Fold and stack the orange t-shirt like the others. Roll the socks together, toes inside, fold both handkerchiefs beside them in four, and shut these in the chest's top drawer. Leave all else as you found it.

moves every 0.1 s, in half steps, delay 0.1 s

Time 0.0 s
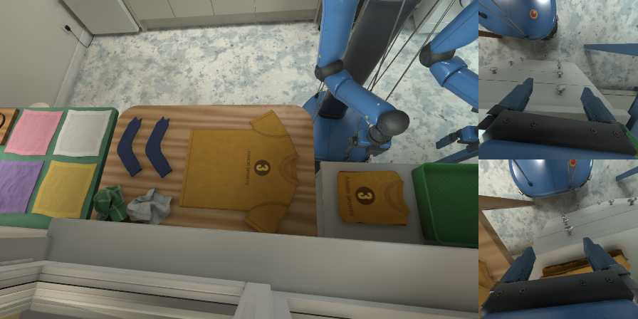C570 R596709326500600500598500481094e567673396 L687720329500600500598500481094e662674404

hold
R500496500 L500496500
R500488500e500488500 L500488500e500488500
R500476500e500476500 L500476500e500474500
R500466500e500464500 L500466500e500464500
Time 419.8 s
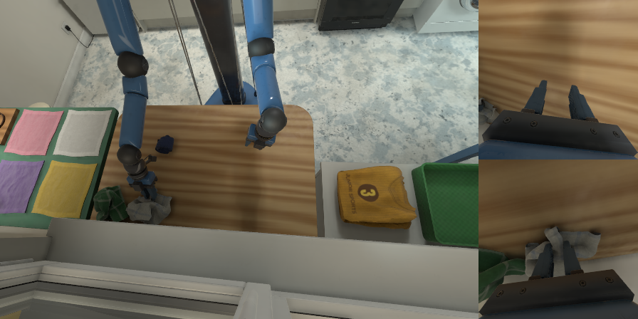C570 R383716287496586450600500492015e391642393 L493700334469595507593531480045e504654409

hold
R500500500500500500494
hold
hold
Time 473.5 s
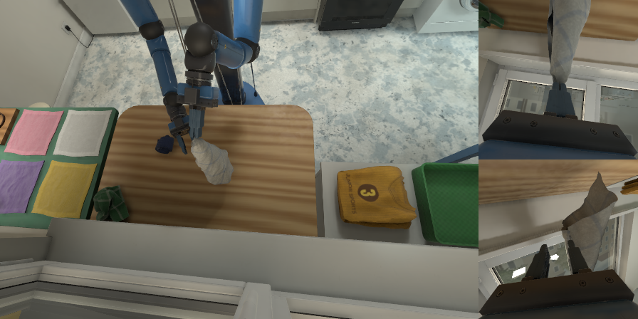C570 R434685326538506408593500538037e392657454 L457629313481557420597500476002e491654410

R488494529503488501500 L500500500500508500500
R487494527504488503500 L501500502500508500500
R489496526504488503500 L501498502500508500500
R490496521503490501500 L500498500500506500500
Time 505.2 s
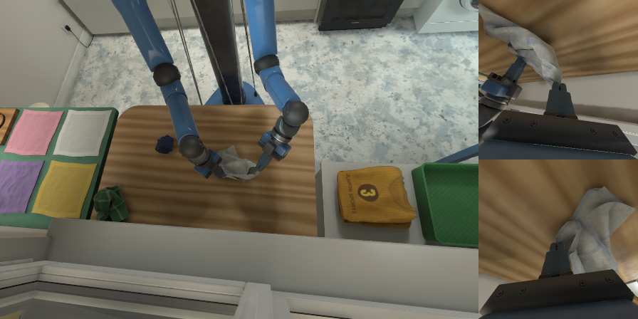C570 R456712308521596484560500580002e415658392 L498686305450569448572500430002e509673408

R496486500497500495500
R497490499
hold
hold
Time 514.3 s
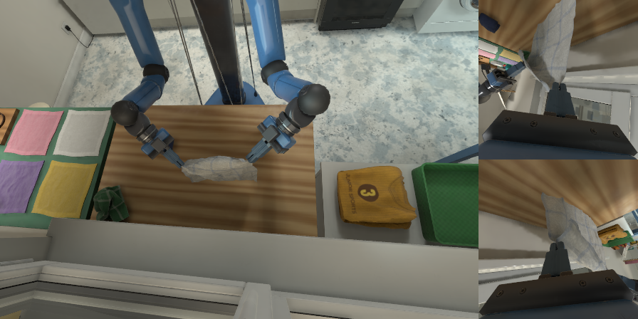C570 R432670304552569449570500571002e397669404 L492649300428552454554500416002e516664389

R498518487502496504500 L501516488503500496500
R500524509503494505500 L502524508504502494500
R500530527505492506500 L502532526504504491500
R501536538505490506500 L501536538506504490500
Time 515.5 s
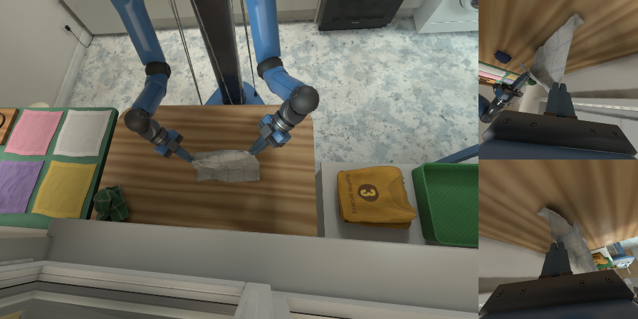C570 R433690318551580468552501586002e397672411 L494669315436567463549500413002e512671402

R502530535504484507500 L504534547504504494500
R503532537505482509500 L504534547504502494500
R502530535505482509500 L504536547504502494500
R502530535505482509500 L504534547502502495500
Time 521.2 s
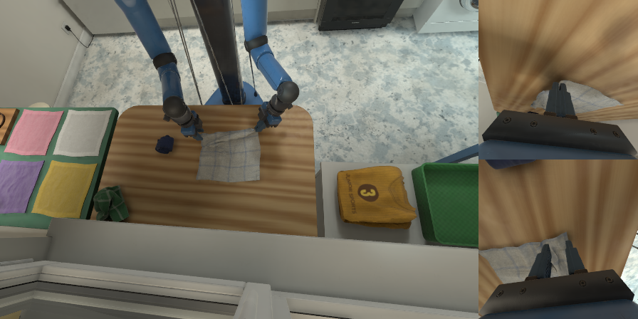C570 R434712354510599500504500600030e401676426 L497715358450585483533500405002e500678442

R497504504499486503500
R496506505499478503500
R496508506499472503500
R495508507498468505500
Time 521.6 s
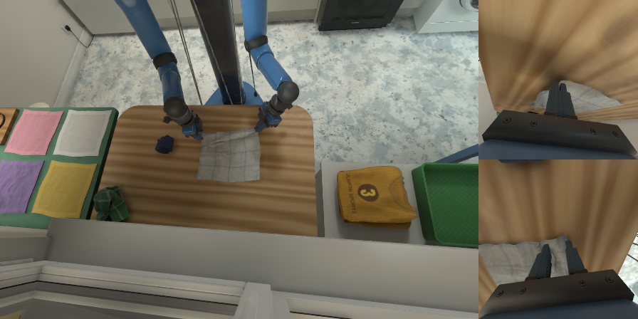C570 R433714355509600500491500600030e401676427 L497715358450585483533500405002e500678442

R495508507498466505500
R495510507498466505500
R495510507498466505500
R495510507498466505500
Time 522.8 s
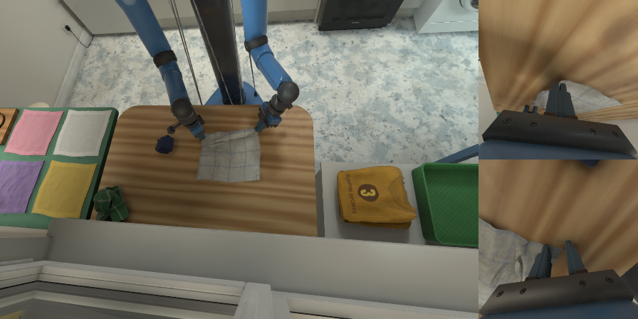C570 R431722358500600500442500581030e400677430 L497715358450585483533500405002e500678442

hold
R500502500
hold
hold
R500502500500500500494
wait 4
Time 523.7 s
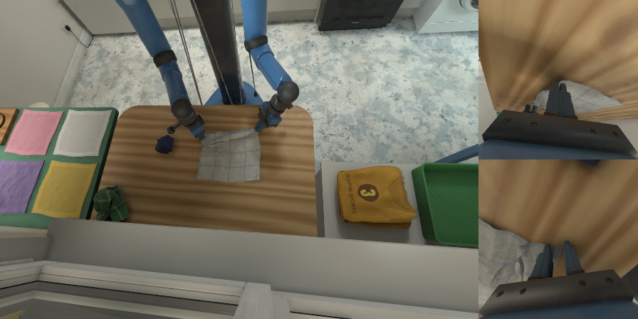C570 R431722358500600500442500582024e400677430 L497715358450585483533500405002e500678442

hold
R498502501500500500494
hold
hold
hold
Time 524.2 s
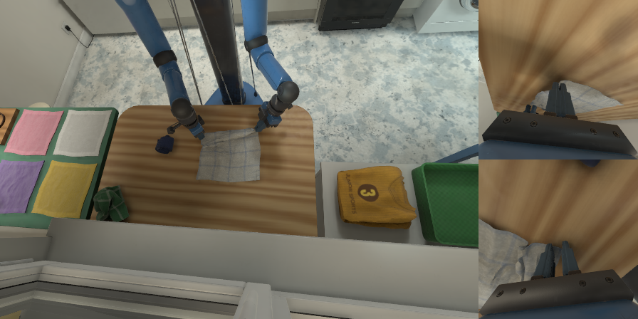C570 R431722358500600500442500581018e400677431 L497715358450585483533500405002e500678442

R500502500502500499494
hold
hold
hold
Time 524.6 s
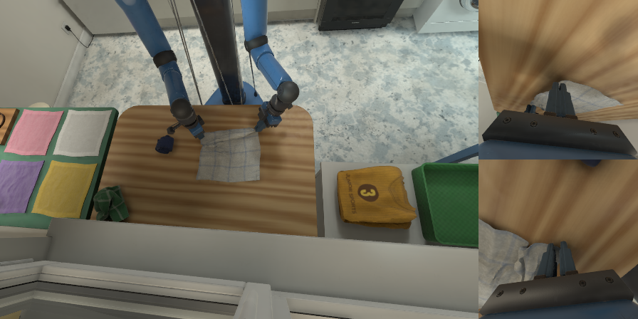C570 R431722358501600500442500581012e400677430 L497715358450585483533500405002e500678442

R501502502501500502496
hold
hold
R498502501
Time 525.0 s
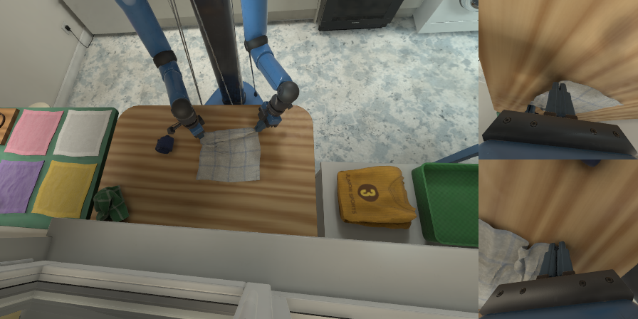C570 R431722358500600500442500581006e400677430 L497715358450585483533500405002e500678442

R498502501500500500495
hold
hold
hold
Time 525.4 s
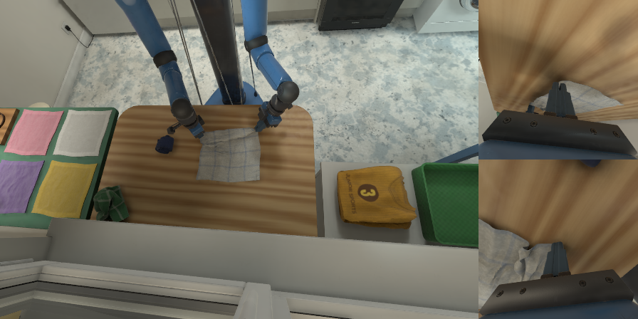C570 R431722358500600500442500581000e400677430 L497715358450585483533500405002e500678442

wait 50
R498498501500502500506
R498494501500502500509
R498488501500500500500
R498484501500500500522
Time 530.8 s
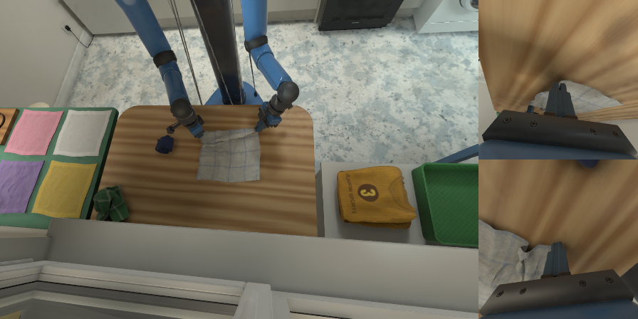C570 R430721358500600500442500582000e400677430 L497715358450585483533500405002e500678442

R501484502
R503486501500500500515
R502490499
R500492500500500500503
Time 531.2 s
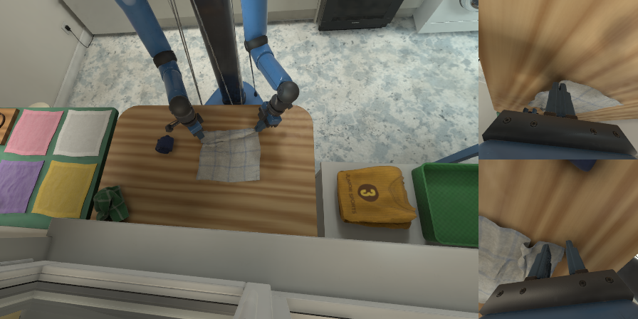C570 R431718358500600500442500582031e400677430 L497715358450585483533500405002e500678442

R500494500
hold
R502498499
hold
hold
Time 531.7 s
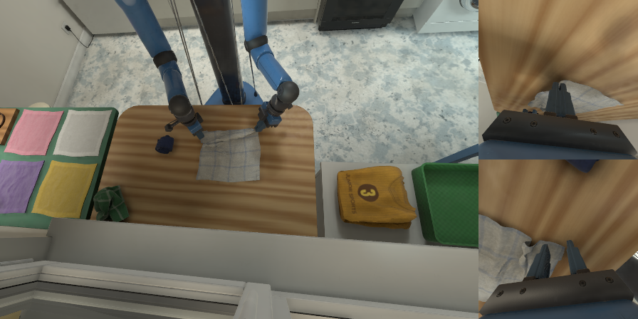C570 R431717358500600500442500582034e401677430 L497715358450585483533500405002e500678442

hold
R501498497500502500500
R502498495500506500503
R504496491500514500500
R506494486500522500504
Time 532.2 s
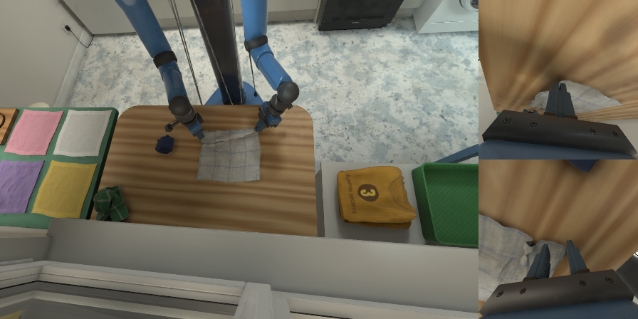C570 R431717357500600500444500583034e401676429 L497715358450585483533500405002e500678442

R511492481500528500500
R511492478500530500507
R510492477500532500500
R510492477500532500500
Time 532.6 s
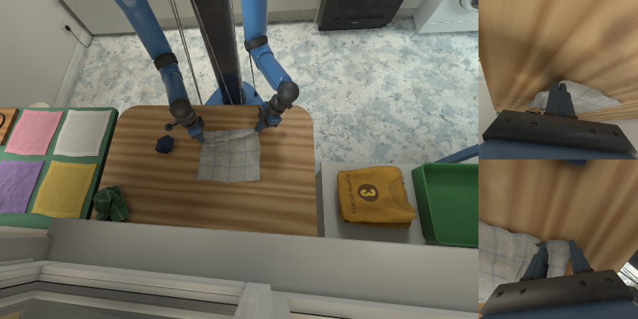C570 R433715353500600500461500592041e403675425 L497715358450585483533500405002e500678442

R510494477500532500500
R510498479500532500500
R508502480500532500500
R508508480500532500500
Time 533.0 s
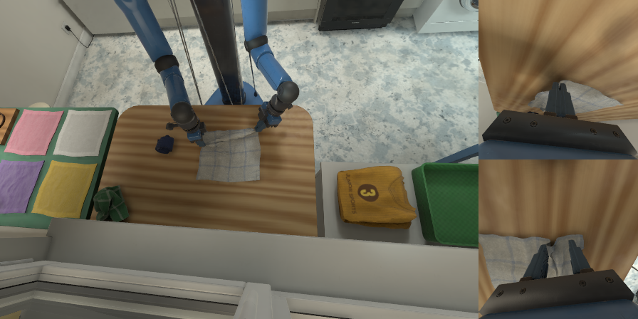C570 R435714348500600500485500599041e405674420 L497715358450585483533500405002e500678442

R507512483500528500500
R504514487500522500500
R503520492500512500500
R501522497
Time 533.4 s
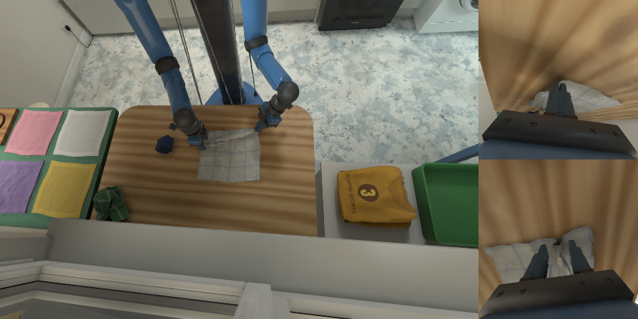C570 R436717344500600501506499600041e406673417 L497715358450585483533500405002e500678442

R500520500
R500518500
R501514502
R501508502
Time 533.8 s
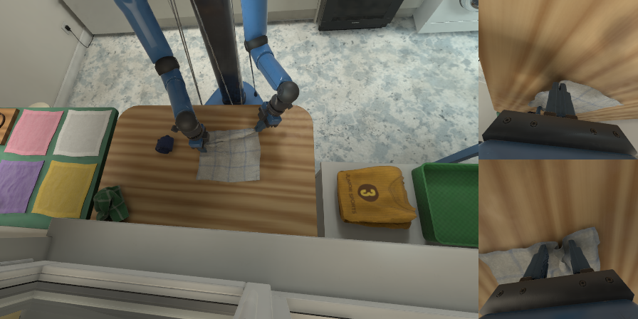C570 R437721344500600501508499600041e406673417 L497715358450585483533500405002e500678442

hold
R498504501500500500500
hold
hold
R499504503500500500503 L501500502499500498500
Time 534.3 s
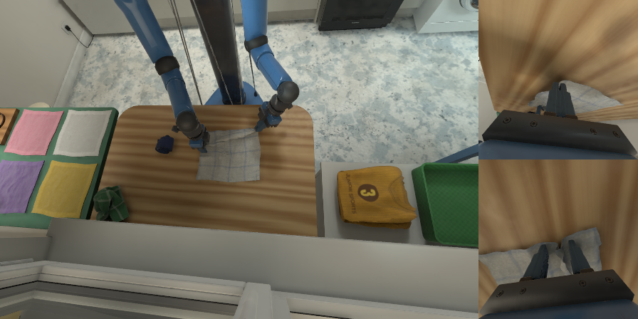C570 R437722344500600500508500600041e406673417 L497715358450585483533500405002e500678442

R500504504500500500509 L502502504498502496500
R501504506 L502502508495504491500
R500504509502500499511 L502504513494506488500
R499504512 L504506516490510485500
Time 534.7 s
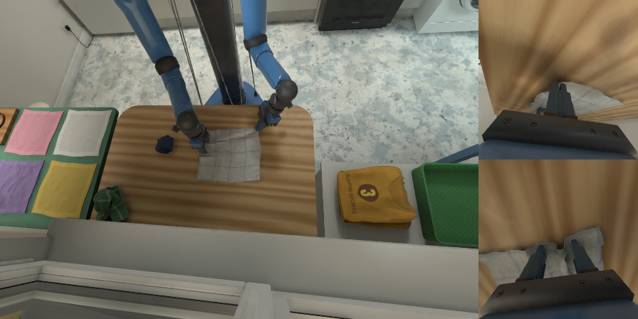C570 R437722344500600500508500600056e406673417 L498715359454587481531496405002e499677444

R499504512500500500509 L506508520488512481500
R500504513 L506508520487512480500
R500504513500500500510 L504508521486510478500
R500504513 L504508521486510478500
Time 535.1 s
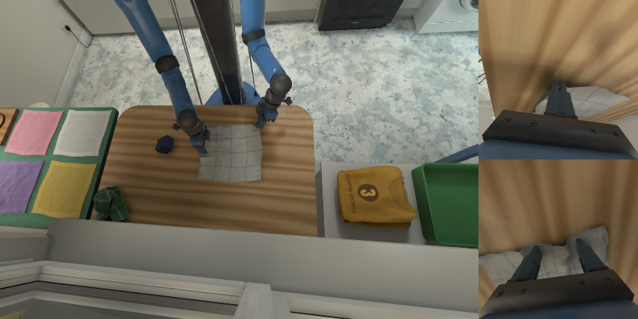C570 R437722347500600500508500600075e405674419 L499717363465591477521483404002e497676451

R500504513500500500506 L506506520487512480500
R499504512 L505506518491510482500
R500504509 L505506513493506486500
R501504506 L502502508494506492500
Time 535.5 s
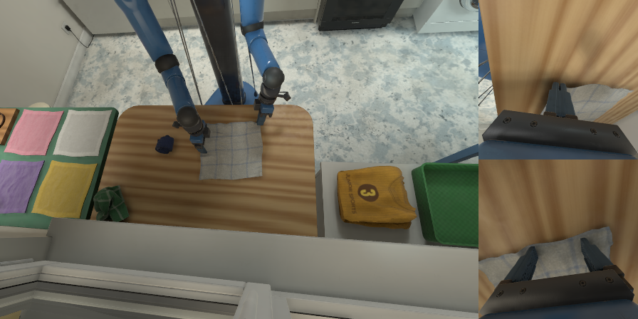C570 R437722349500600500508500600084e405674421 L500719368476593471510473404002e496674461

R501504506 L501502506497504495500
L501500502
R499504503500500500503 L500500500499500498500
hold
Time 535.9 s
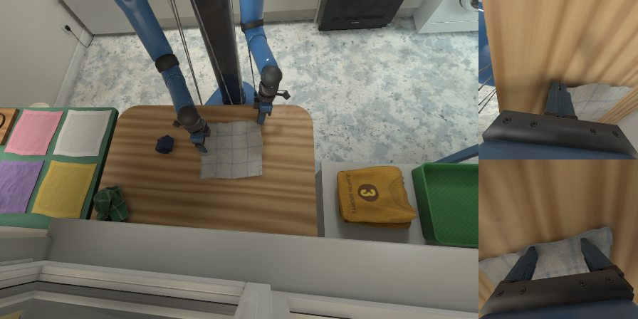C570 R437722350500600500508500600084e405675422 L500719368479593470507470405002e496673464

L500500500
hold
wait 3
L500500500500500500514
hold
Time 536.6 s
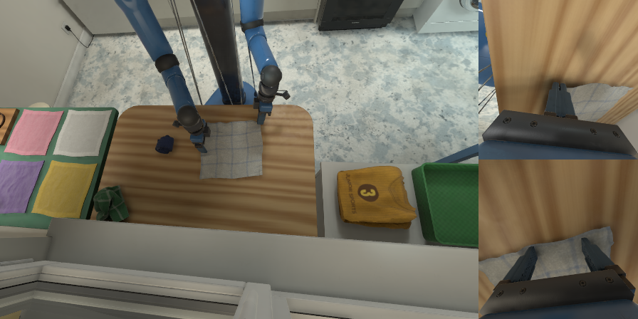C570 R437722350500600500508500600087e405675422 L500719368479593469507470405002e496673464

hold
hold
hold
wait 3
R500500500500500500497 L500494500
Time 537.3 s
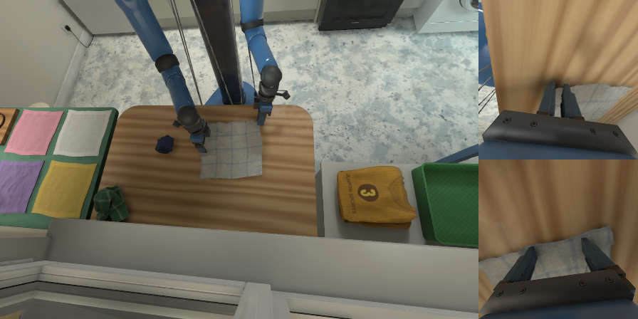C570 R437722350500600500508500600087e405675422 L500719368479593469507470405016e496673464

R500494500 L503488501
R500486500500498500496 L503484501503500501500
R502480499500498500495 L502480499504500500503
R503476496500498500500 L502478495504502500500
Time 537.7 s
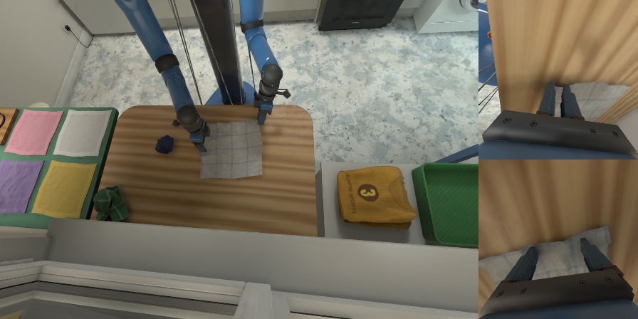C570 R437720350500600500508500600079e405675422 L501716369479593471507471404016e496673463

R504476494500496500492 L500478487506502499507
R506480490 L493482474511502495500
R509482486500498500492 L487486462512502489505
R511484483500496500500 L485490454514502488500
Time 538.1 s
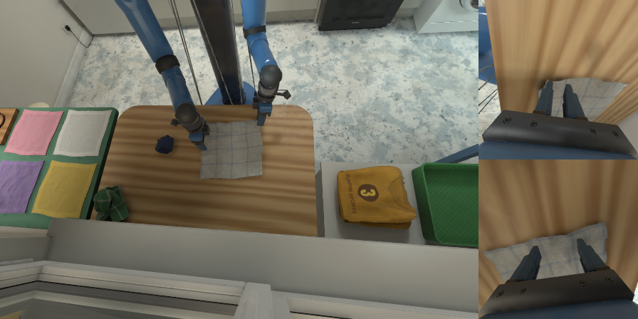C570 R438715348500600500506500600064e406674419 L500712364481595477505477403028e498675457

R511486481500496500492 L483492450514502488504
R511486481 L482492447514502488500
R511486483500498500492 L482494447515502490504
R510486484500496500500 L483494450515502490500
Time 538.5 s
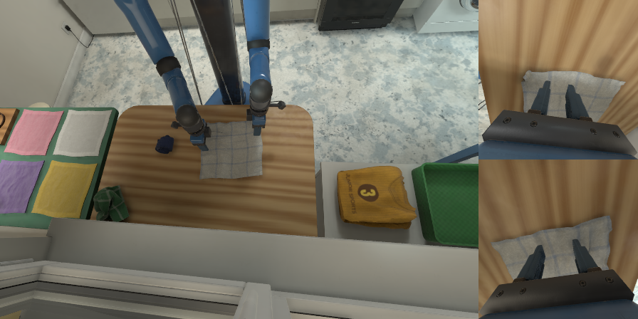C570 R441712344500600500503500600048e408672415 L496710353490599487502487401036e502678439

R510488484500496500495 L484492452514502488503
R509490486 L485492458512502489500
R508490489500498500500 L489494465510502493500
R504492491 L491498473506502495500
